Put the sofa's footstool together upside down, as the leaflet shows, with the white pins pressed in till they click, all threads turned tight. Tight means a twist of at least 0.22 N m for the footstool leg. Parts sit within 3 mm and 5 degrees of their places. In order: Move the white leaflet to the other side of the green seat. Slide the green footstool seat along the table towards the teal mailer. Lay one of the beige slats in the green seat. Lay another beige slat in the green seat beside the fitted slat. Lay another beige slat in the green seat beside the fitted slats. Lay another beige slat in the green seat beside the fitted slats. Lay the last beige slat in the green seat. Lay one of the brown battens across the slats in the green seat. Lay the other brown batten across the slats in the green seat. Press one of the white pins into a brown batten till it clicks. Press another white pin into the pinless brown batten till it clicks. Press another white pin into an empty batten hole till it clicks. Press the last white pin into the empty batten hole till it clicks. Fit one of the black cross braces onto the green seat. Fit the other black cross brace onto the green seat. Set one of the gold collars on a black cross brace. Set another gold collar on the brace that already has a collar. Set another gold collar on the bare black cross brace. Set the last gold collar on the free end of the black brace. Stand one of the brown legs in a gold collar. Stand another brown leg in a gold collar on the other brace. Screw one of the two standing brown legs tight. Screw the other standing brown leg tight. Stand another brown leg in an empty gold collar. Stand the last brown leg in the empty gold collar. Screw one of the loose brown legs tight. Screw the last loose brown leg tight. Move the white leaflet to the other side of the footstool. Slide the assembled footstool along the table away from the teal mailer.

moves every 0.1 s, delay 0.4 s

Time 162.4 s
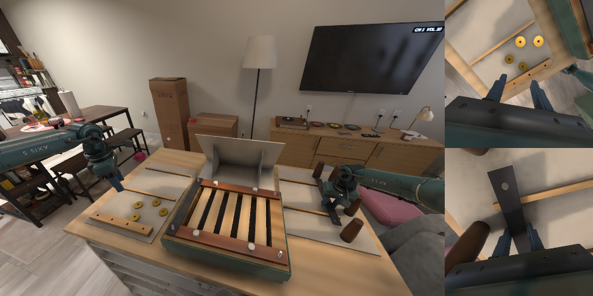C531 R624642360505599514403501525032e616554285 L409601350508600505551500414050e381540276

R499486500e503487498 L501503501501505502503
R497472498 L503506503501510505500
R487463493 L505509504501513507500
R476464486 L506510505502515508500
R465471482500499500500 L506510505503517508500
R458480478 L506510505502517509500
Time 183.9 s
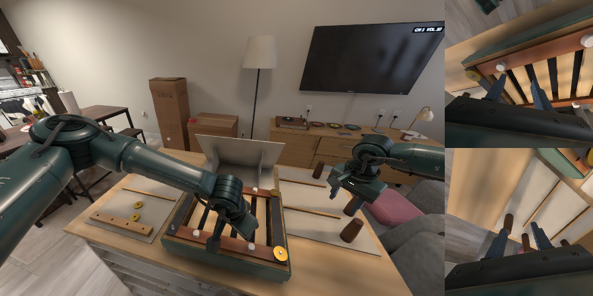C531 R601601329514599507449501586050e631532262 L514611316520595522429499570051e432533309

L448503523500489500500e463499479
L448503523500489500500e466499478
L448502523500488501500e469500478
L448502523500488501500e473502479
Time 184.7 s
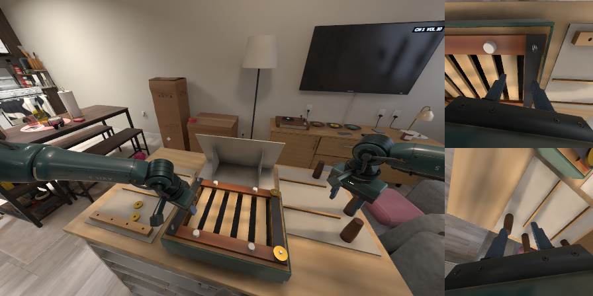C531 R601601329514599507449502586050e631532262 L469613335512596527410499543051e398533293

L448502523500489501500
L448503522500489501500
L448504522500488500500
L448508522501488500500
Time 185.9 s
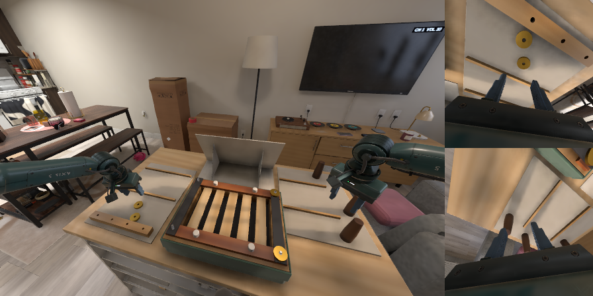C531 R601601329515599507449501586050e631532262 L408626361499596529400500498051e385542281

L500500500
hold
hold
hold
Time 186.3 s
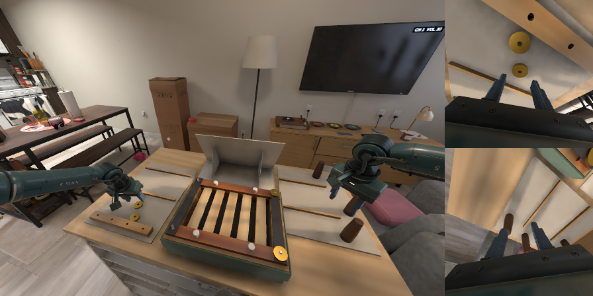C531 R601601329515599507449502586050e631532262 L407635361498596529400499497051e387546283

L500509499
L499518499501500499500
L499520499
L500515500
L501509500
hold
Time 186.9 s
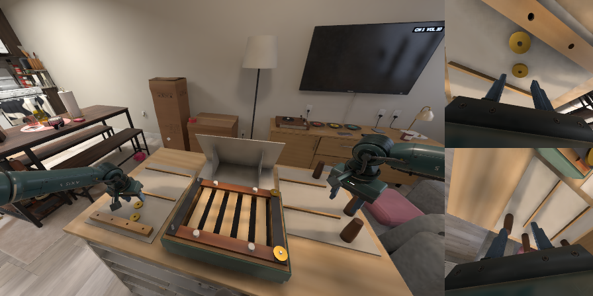C531 R601601329515599507449502586050e631532262 L407637361498596529400499497051e387547283

hold
L500500500500500500460
L500500500500500500460
L500500500500500500460
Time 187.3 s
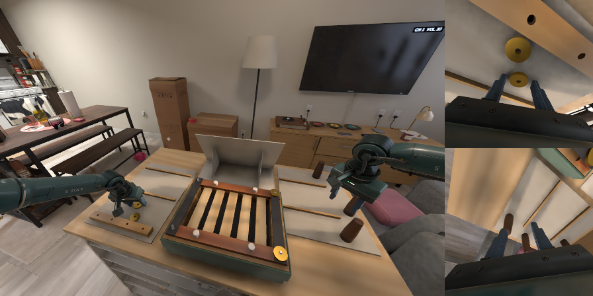C531 R601601329515599507449502586050e631532262 L407642361499595530400500497051e388550284

L500500500499500500463
hold
L500500500500500500500
hold
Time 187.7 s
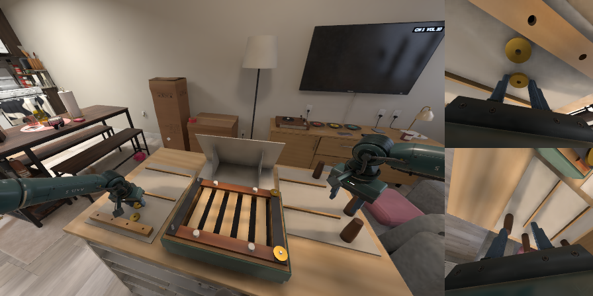C531 R601601329515599507449502586050e631532262 L407643361499595530400500497035e388550284

hold
L501487500
L505474501
L519468506
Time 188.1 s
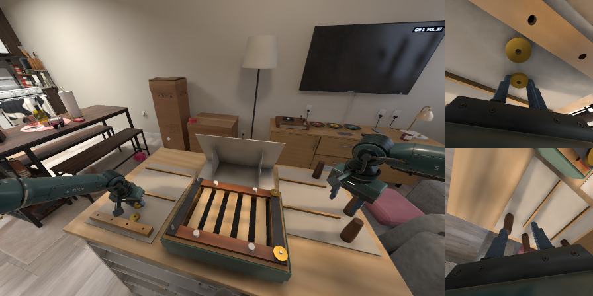C531 R601601329515599507449502586050e631532262 L407643361499595530400500497034e388550284

L534471510e510485512
L543475513e518486519
L546479513
L546481512
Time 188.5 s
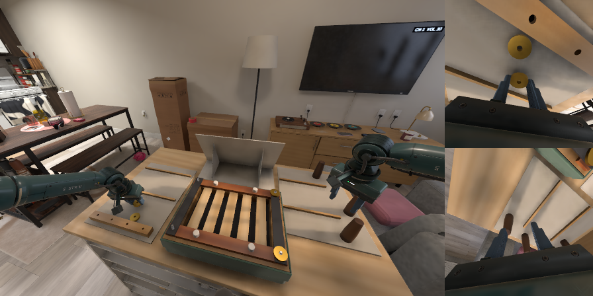C531 R601601329515599507449502586050e631532262 L408637361499595530400500497034e387547283

L546480513
L546480514
L547480513
L546480513
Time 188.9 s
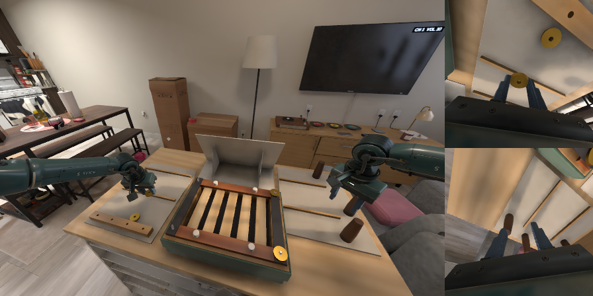C531 R601601329515599507449502586050e631532262 L426626366499595530400500497034e395541292

L546480513
L546481514
L546481513e538491516
L545485512e539493514
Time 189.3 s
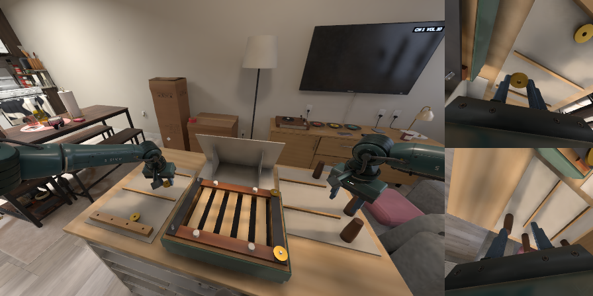C531 R601601329515599507449502586050e631532262 L443618371499595530400500497034e404539298

L542492512e538500512
L528507508e526510508
L512517504501500500500e512513504
L501514501e503508502
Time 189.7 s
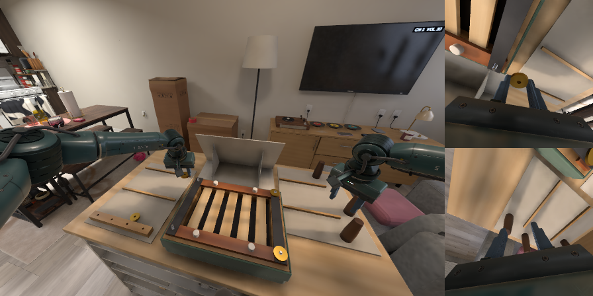C531 R601601329515599507449502586050e631532262 L463610377499596530400500497034e418536305

hold
hold
hold
L500500500
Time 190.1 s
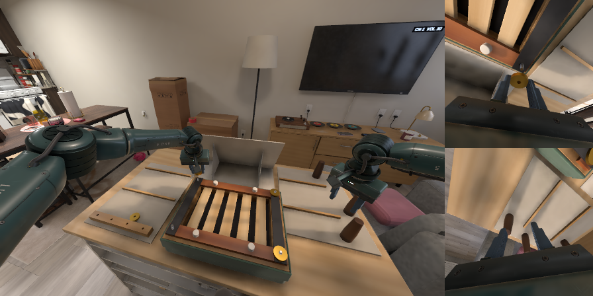C531 R601601329515599507449502586050e631532262 L475612381499595530400500497034e430539309

hold
hold
L500500494500499501500
L499501488
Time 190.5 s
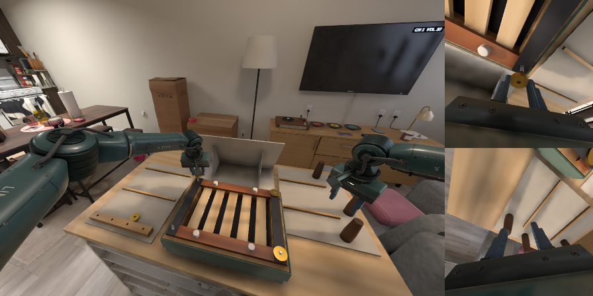C531 R601601329515599507449502586050e631532262 L475613381499595530400500497034e430539309

L499504489
L499507494
L499509498
L500509500
L500506500
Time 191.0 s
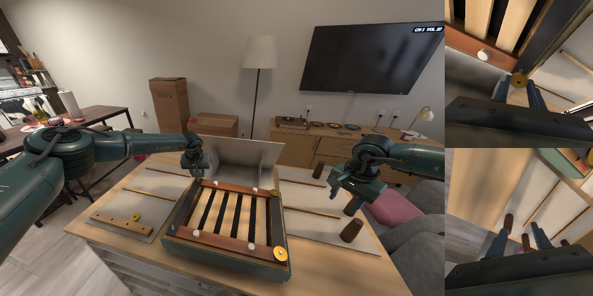C531 R601601329515599507449502586050e631532262 L475614377498595531400499496034e428538308

hold
hold
L500502500
L500505500500500501511
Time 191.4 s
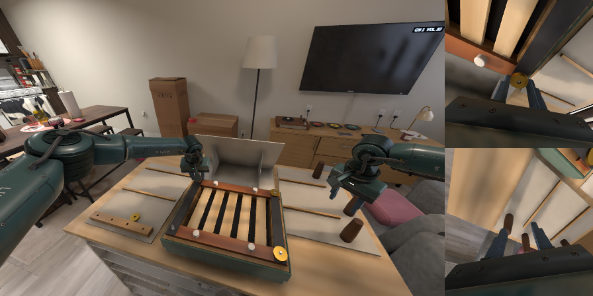C531 R601601329515599507449502586050e631532262 L475617377498595530400499496034e428540308

hold
L500502499
hold
hold
hold
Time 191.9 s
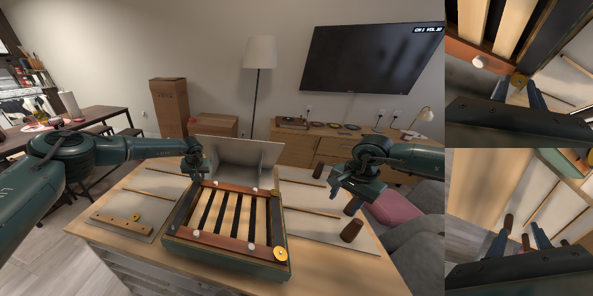C531 R601601329515599507449502586050e631532262 L475619377497595530400498496044e429541309

L498485500
L493473497500500499507
L477480489
L461498480500500500500
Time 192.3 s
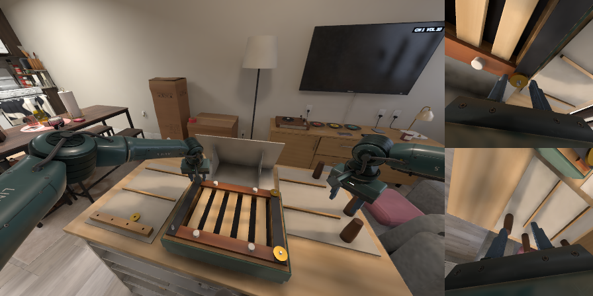C531 R601601329515599507449502586050e631532262 L475619377497595530400498496045e428541308

L451509477
L450512477
L450514476e459499476
L451514476499501500500e462499474
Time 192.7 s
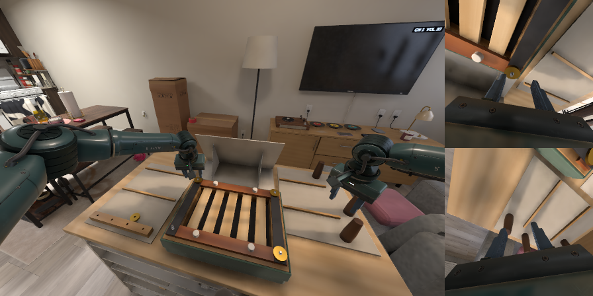C531 R601601329514599507449501586050e631532262 L468612374498595531400499496052e422536307

L451514476
L450514476
L450515476
L451515477e467514464
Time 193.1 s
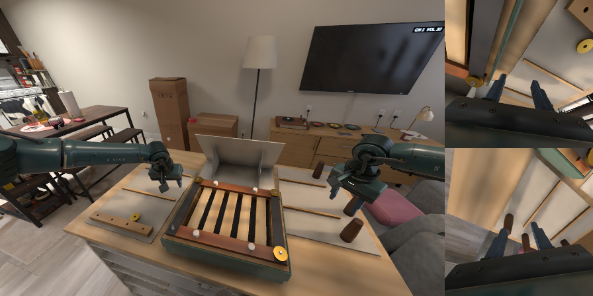C531 R601601329514599507449502586050e631532262 L447617363498595531400499496052e404535297

L453517477499500500500
L456520479
L471524487
L486525494500500500500
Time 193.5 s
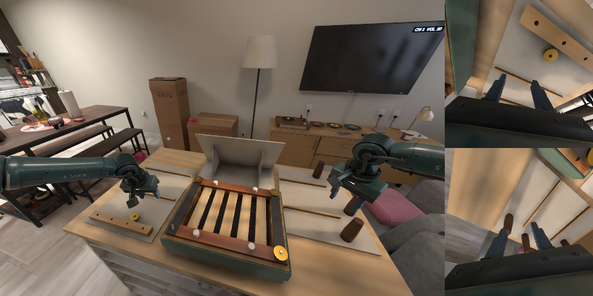C531 R601601329514599507449501586050e631532262 L426622353498595530400499497052e389537285

L496516498
L499506499
hold
L500500500
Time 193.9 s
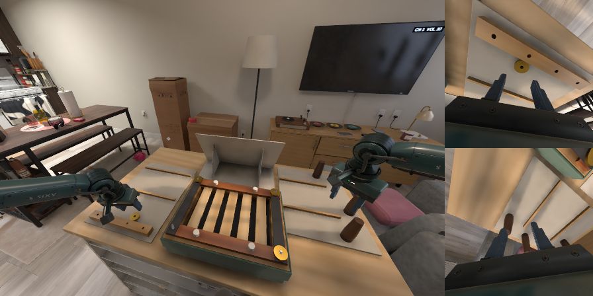C531 R601600329514599507449501586050e631532262 L411631346498596530400499497052e380542273

hold
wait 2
L500509501500500499500
L501518501
L501521501
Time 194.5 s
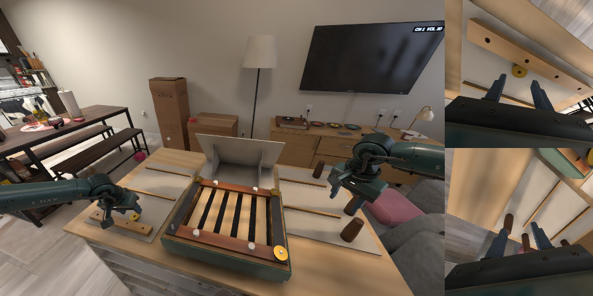C531 R601600329515599507449502586050e631532262 L411634345498596529400499497052e380543273

L500516501
L500509500
hold
hold
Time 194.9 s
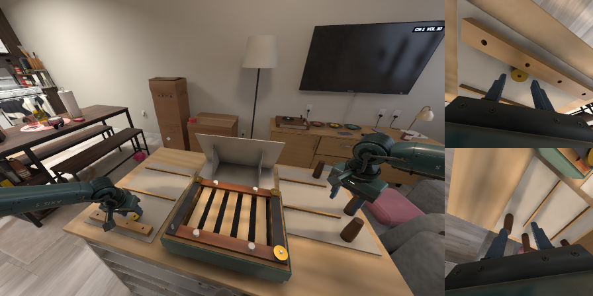C531 R601600329515599507449502586050e631532262 L411640346499596529400500497052e381546275

L500500500501500500460
L500500500500500500460
L500500499500500500460
L500499500500500500462
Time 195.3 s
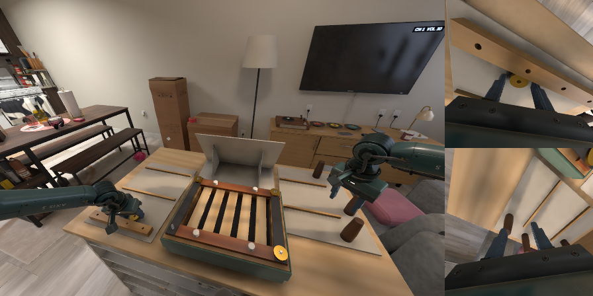C531 R601600329515599507449502586050e631532262 L411642346499596529400500497052e381547276

hold
hold
hold
R511504506503500496506 L502485499
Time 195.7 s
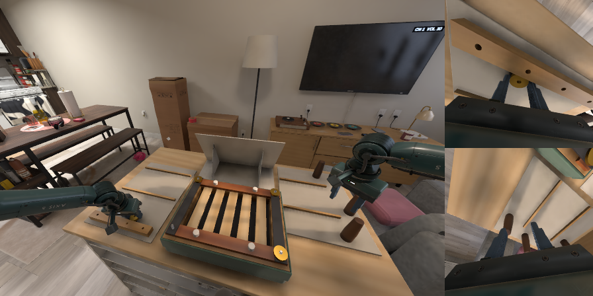C531 R601600329515599507449502586050e631532262 L411642346499595530400500497037e381547276

R523509512506499491500 L507471497
R533514517508499487500 L521465491e497485495
R538516520509499485500e500507503 L536467485
R540516522510499484500e501513502 L544470482
R541517521511499483500e501516502 L546473481
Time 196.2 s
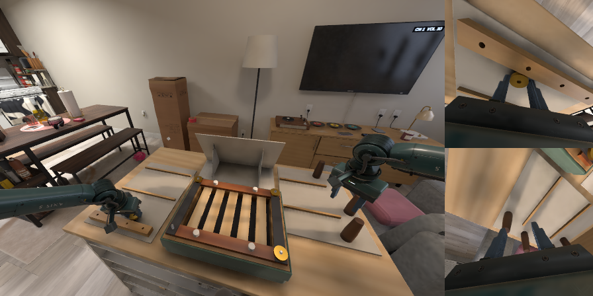C531 R604601330518598509449501586056e631532262 L411638346499595530400500497037e381546275

R540520521511499483500 L546474481
R537524519510499484500 L547474480
R526526514507499489500 L547474480
R514525508504500494500 L546474481
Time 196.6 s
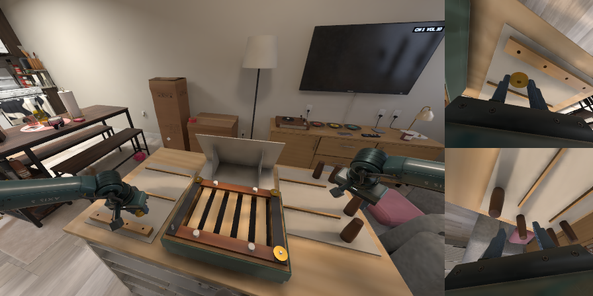C531 R620609339539589522448501585056e631536263 L426625339499595530400500497037e380541274

R505516503 L546477481
L544483482
L530500487e521496520
R500500500 L515515493
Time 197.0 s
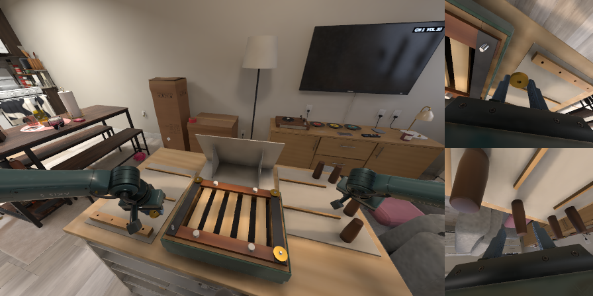C531 R633619345555577532447502585056e630541266 L446614331499595530400500497037e384537279

L504516498
L500507500500500500500
hold
hold
